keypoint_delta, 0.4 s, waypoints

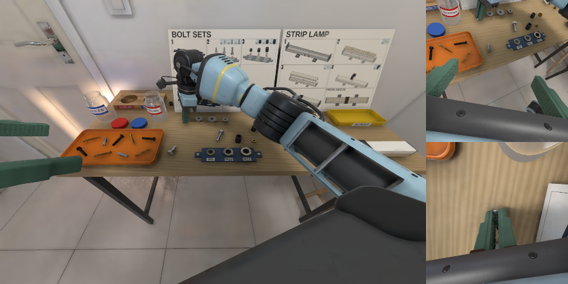R -113 363 451, -20 98 -6, -32 -1 95, 7. L -230 153 131, 45 64 62, 82 -3 -57, 110. Base. Head -20 48. Camera 1178, 0 74 67, 100 0 0

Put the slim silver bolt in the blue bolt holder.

R507488498520500486496499482 L500500500
